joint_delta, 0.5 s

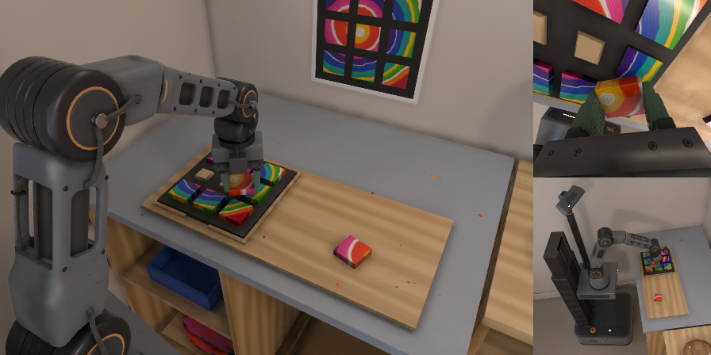R joints -11 16 107 0 58 -32, 476 77 80, 0 0 -100, 68 -74 0, 50. Torso joints 361. Base. Camera 23 -393 636, 57 51 -65, 63 -77 -5

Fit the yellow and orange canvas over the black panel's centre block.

R431558432505510902492 B500500500
